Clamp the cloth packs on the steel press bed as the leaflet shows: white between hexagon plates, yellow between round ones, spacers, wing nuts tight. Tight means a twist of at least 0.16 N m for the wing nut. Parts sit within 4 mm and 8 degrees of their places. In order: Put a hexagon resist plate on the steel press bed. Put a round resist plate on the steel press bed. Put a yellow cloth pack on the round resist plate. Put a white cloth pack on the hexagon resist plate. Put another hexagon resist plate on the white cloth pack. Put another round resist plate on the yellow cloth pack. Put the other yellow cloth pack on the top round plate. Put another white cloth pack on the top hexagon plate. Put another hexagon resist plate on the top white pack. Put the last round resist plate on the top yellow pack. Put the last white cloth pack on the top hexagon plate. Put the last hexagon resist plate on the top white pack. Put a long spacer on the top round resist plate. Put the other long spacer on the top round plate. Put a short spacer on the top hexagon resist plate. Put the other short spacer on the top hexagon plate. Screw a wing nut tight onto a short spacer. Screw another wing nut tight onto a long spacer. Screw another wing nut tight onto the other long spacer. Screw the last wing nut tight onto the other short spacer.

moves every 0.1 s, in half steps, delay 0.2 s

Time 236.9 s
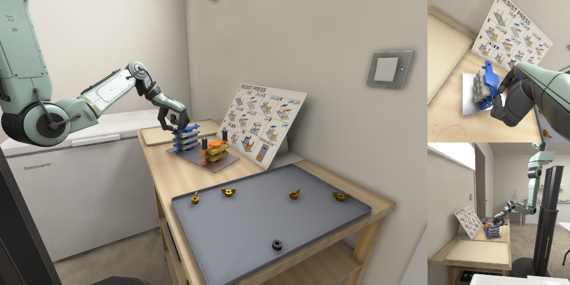C522 R458566448500600500598500518005t522537629i524570631m508554578r487550569e396531362

Rt500497500i499506500m500499504r500499504
Rt500494500i499508500m500500507r500499507
Rt500496500m500499509
Rt500499500r500499506
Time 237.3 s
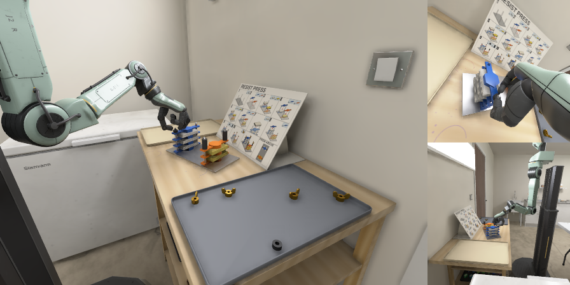C522 R458566448500600500598500518009t522535629i524574631m508553580r487550571e396531362

Rm500499504r500499504
Rm500500502
R500494500
R503466495r500500501
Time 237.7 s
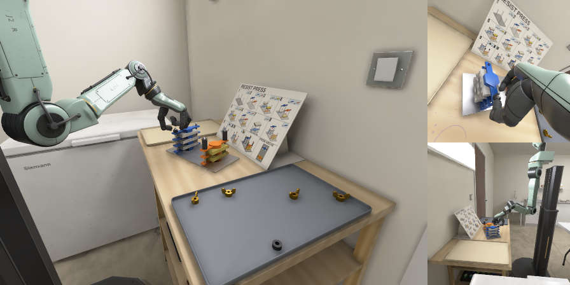C522 R458566448500600500598500518013t522533629i523579631m508552588r487548579e396531362

R510440482m500500501
R529448449
R547470418
R554488405
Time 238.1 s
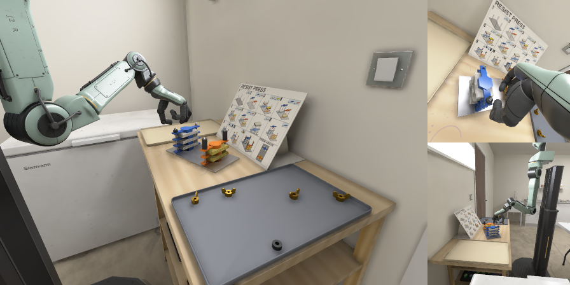C522 R460557445500600500598500518013t522533629i523579631m508552589r487548580e396531363

R551496408
R548500414
R547500418
R547500420
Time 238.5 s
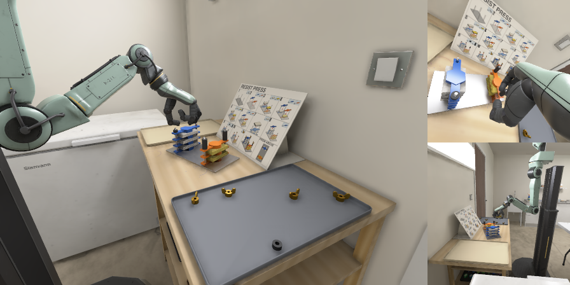C522 R471554425499600500598501518013t522533629i523579631m508552590r487548580e390530357

R547500422
R547504422
R545508419
R545510419
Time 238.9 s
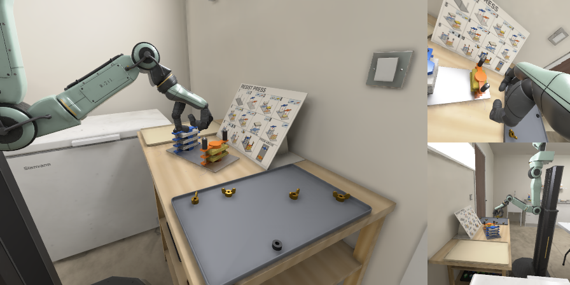C522 R482554408500600501598500518013t522533629i523579631m508552590r487548580e385530357

R547514420
R549520418
R551524412
R554524407
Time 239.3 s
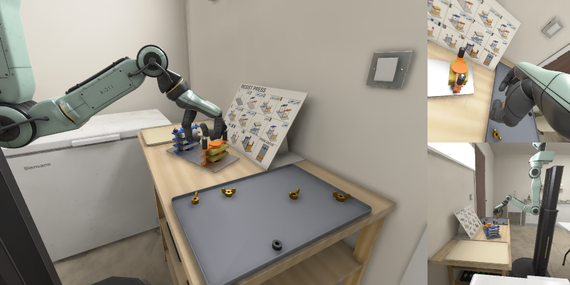C522 R492557390500600501598500518013t522533629i523579631m508552590r487548580e384530362

R557524401
R560528394
R564530388
R566530389
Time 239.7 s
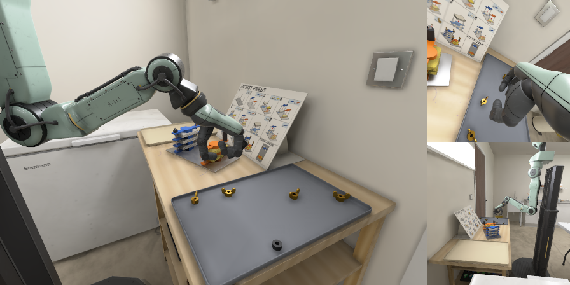C522 R503562372500600501598500518013t522533629i523579631m508552590r487548580e392531365

R566530389
R564528388
R561530392
R556530403
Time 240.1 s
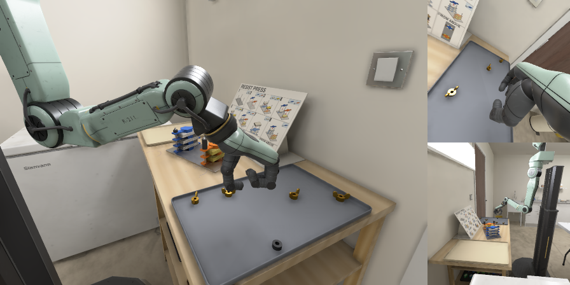C522 R519570344500600501598500518013t522533629i523579631m508552590r487548580e409530362

R544532425
R527536459
R511532486
R502518498
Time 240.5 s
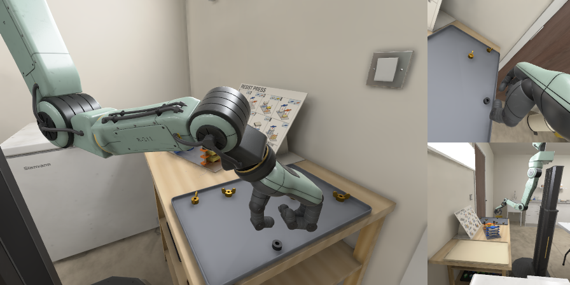C522 R530577325500600501598500518013t522533629i523579631m508552590r487548580e424527352

R500506502
hold
hold
hold
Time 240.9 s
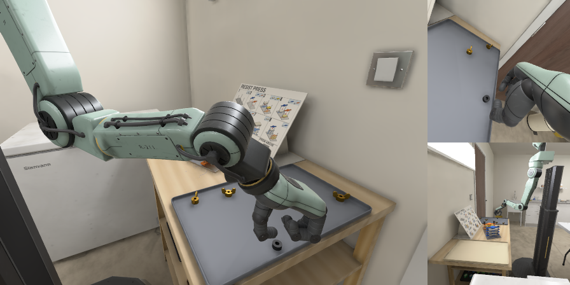C522 R531580324500600500598500518013t522533629i523579631m508552590r487548580e425526351

hold
hold
R498518508
R499534514
R499534516
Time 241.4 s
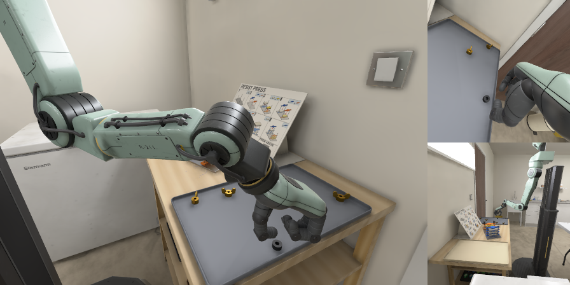C522 R531580324500600500598500518013t522533629i523579631m508552590r487548580e425526352

R499526514
R498522508
R498520502
R498516500
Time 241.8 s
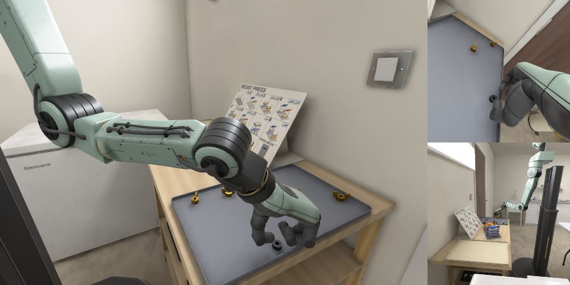C522 R531586327500600500598500518013t522533629i523579631m508552590r487548580e424527353

R500512500
hold
hold
hold
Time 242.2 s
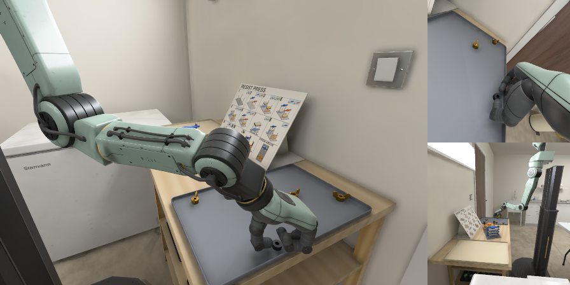C522 R530591327500600500598500518013t522533629i523579631m508552590r487548580e424527353

Rt500503500i500496500
Rt500505500i501495500
Ri501495500
Ri501495500
Ri500495500
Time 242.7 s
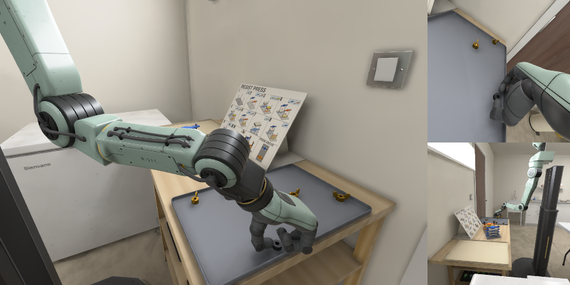C522 R530591327500600500598500518010t522535629i523576631m508552590r487548580e424527353

Rt500501500i500495500
Rt500502500i500495500
Rt500498500i500499500
Rt500501499i500498498m500500499r500500499
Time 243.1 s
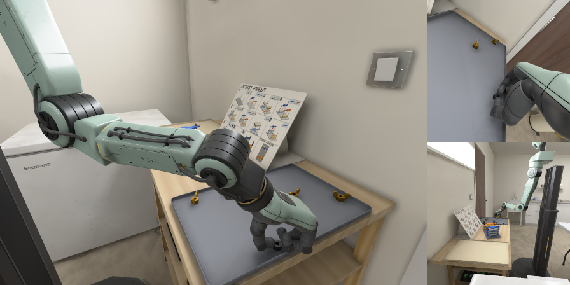C522 R530591327500600500598500518004t522538629i524570631m508552590r487548580e424527353

Rt501503498i501497497m500499496r500500496
Rt501505498i501495498
Rm500500496r500500496
Rm500500496r500500497
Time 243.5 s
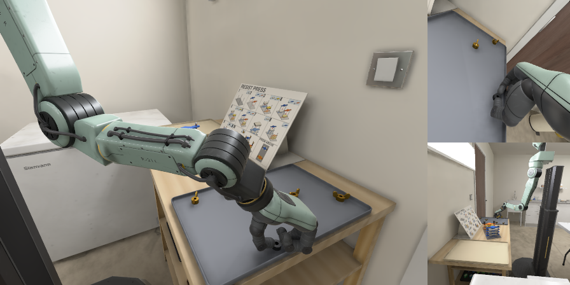C522 R530591327500600500598500518004t522537629i524569630m508552588r487548578e424527353

Rt500504498m500500496r500500497
Rm500500496r500500497
R500482502
R497446505m500501497r500501497
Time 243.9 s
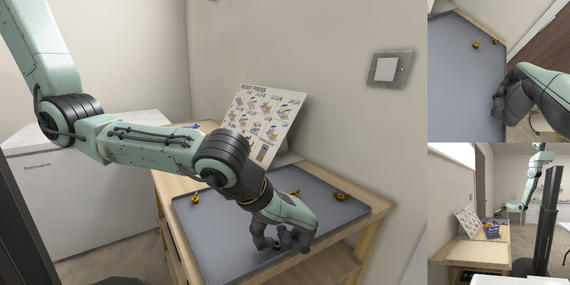C522 R530591327500600500598500518004t523538629i524569631m508552584r487548574e424527353

R490426531
R475426571
R463440603m500501499r500502499
R455456621
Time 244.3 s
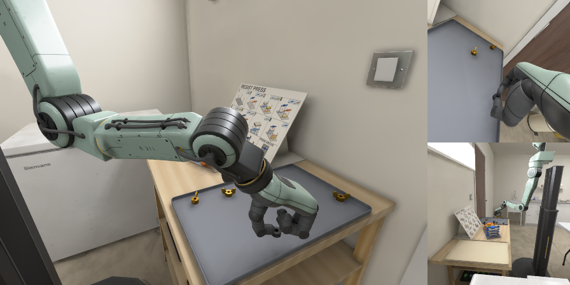C522 R529581330501600500598499518004t522537629i524569631m508553579r487549570e422527355

R454468627
R456470628
R456470626
R456472624
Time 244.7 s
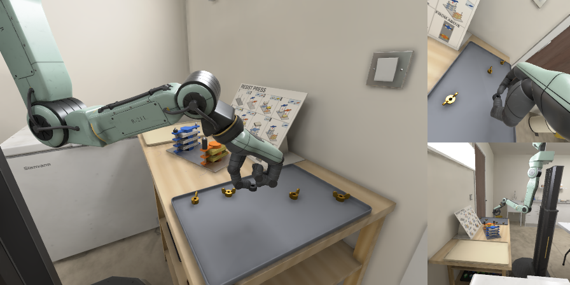C522 R520570355501600499598499518005t522537629i524569631m508554578r487551569e409530363

R457472620
R458472616
R459474612
R459480610
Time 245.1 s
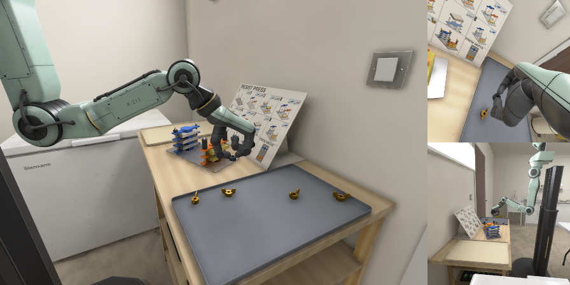C522 R512564378501600499598500517005t522537629i524569631m508554578r487551569e399531365

R461484612
R460490614
R460496614
R458500614
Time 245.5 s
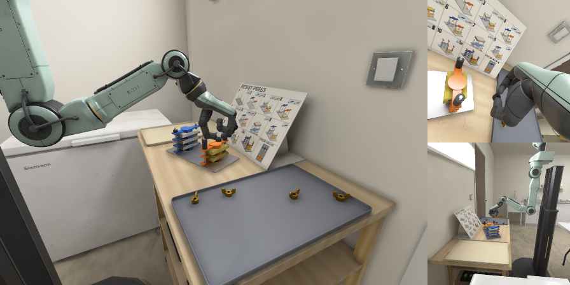C522 R502559402501600499598500517005t522537629i524569631m508554578r487551569e397531365

R458502616
R457502620
R456502626
R456502626
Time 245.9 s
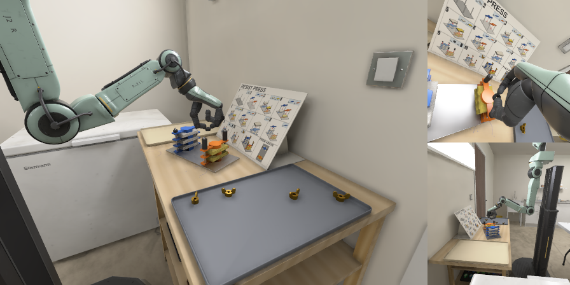C522 R492558431501600499598499517005t522537629i524569631m508554578r487551569e401531369

R458502618
R464502599
R475502572
R485500544
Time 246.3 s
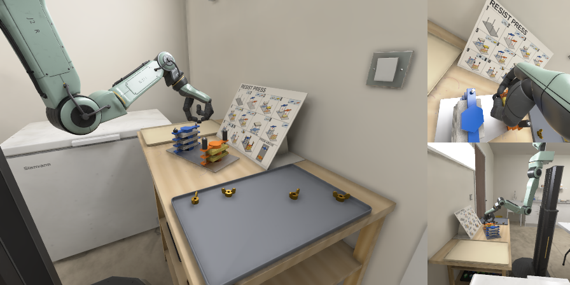C522 R483559455501600499598499517005t522537629i524569631m508554578r487551569e407529380

R492500519
R497500505
R500500500
hold
